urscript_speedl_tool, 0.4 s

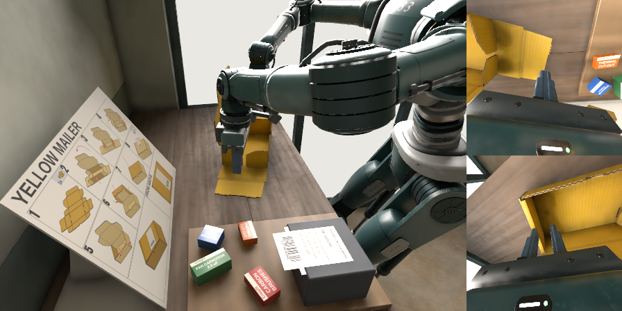R 56 398 881, -11 99 3, -19 1 -98, 24. L -1 391 566, -1 100 0, -17 0 -99, 0. Base. Camera 1296, -1 53 85, 100 3 0

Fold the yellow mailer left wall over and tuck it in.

speedl(in_tool([0.000, 0.000, 0.000, 0.00, 0.00, 0.00]), a=5) # right
rq_move(199) # right
speedl(in_tool([0.001, 0.052, 0.144, 0.00, 0.00, 0.01]), a=5) # left
rq_move(255) # left
set_base([0.000, 0.000, 0.000])
